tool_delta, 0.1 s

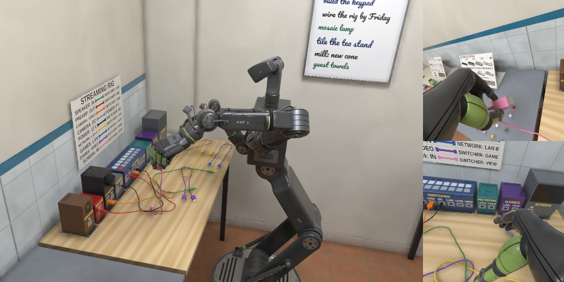R -100 845 1899, -22 88 -42, -87 2 49, 96, tips 15 -12 123, 21 106 124, 4 106 125, -13 107 122, -28 104 102. L -150 586 1068, -29 95 11, 85 20 48, 8, tips 15 -30 125, 15 -61 125, 7 -45 63, -10 -43 56, -22 -42 51. Base. Camera 1826, 2 42 91, 100 -4 0

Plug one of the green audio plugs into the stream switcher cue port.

R500500500500500500500t500500500r500500500l500500500 L501497493501501500492t501486496i502514495m500500500r500500500l500500500 B500500500
